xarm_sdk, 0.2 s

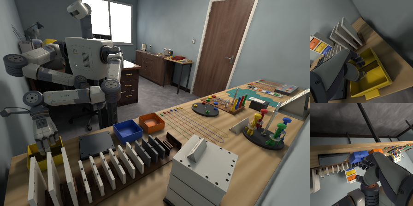R 341 239 910, 73 68 1, -48 52 -71, 27, tips 15 26 125, 21 67 125, 4 68 125, -12 69 122, -28 71 109. L 641 201 828, 5 7 -100, -58 -81 -9, 17, tips 15 -31 124, 24 -63 125, 6 -63 125, -10 -40 61, -21 -39 56. Base. Camera 956 738 1314, -87 -21 -44, -27 96 8
right.set_servo_cartesian([341.1, 238.9, 909.6, -89.3, 44.6, -46.4])
right.set_gripper_position(239)
right.move_thumb(15.2, 25.6, 124.5)
right.move_index(21.0, 67.5, 125.5)
right.move_middle(4.1, 67.8, 125.2)
right.move_ring(-12.4, 68.7, 121.7)
right.move_little(-27.5, 70.7, 109.2)
left.set_servo_cartesian([640.9, 200.8, 827.7, -175.1, 0.2, -35.3])
left.set_gripper_position(152)
left.move_thumb(14.5, -30.8, 123.9)
left.move_index(23.9, -63.0, 125.0)
left.move_middle(6.0, -62.8, 125.3)
left.move_ring(-9.8, -39.9, 61.2)
left.move_little(-21.4, -39.2, 55.7)
base.move(0.0, 0.0, 0.0)

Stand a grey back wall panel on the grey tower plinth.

right.set_gripper_position(237)
right.move_thumb(15.4, 25.6, 124.5)
right.move_index(21.0, 67.7, 125.5)
right.move_middle(4.1, 67.9, 124.4)
right.move_ring(-12.5, 69.0, 121.8)
right.move_little(-27.5, 70.6, 109.2)
left.set_servo_cartesian([640.9, 200.8, 830.6, -175.1, 0.2, -35.3])
left.set_gripper_position(153)
left.move_thumb(14.5, -31.1, 123.9)
left.move_index(23.9, -63.1, 124.8)
left.move_middle(6.0, -62.9, 125.3)
left.move_ring(-9.8, -40.1, 65.0)
left.move_little(-21.4, -39.1, 57.4)
base.move(-0.1, 0.0, 0.0)
